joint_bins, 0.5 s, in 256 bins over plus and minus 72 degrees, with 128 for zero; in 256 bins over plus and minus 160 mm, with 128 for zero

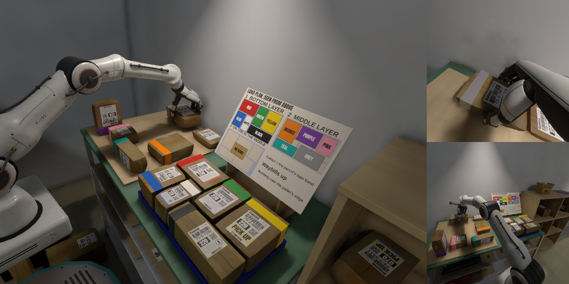R joints -7 51 54 -11 42 11, 905 150 90, 3 24 -97, 98 -18 -1, 107, tips 22 0 177, 30 128 178, 6 128 178, -18 127 173, -39 131 154. Torso joints 476. Base. Camera 67 -735 625, 68 53 -51, 65 -76 8

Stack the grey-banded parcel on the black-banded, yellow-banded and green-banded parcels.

130 120 137 131 127 124 172 128 128 128 128 128 128 128 128 128 128 128 128 128 128 128 128 128 128 128
